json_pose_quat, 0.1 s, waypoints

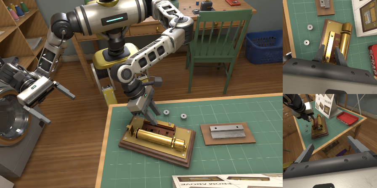R 396 -303 978, 63 59 -50, 69 -73 0, 110. L 522 2 905, 32 36 -88, 75 -67 0, 34. Base. Camera 891 -141 1413, -69 19 -70, 35 93 -10
{"right": {"position": [0.396, -0.303, 0.978], "rotation": [0.183, -0.805, -0.321, -0.465], "gripper": 0.110}, "left": {"position": [0.522, 0.002, 0.905], "rotation": [0.102, -0.884, -0.396, -0.226], "gripper": 0.034}, "base": [0.000, 0.000, 0.000]}

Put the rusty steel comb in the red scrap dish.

{"right": {"position": [0.397, -0.303, 0.978]}, "left": {"position": [0.529, 0.010, 0.887], "rotation": [0.099, -0.887, -0.391, -0.223]}}
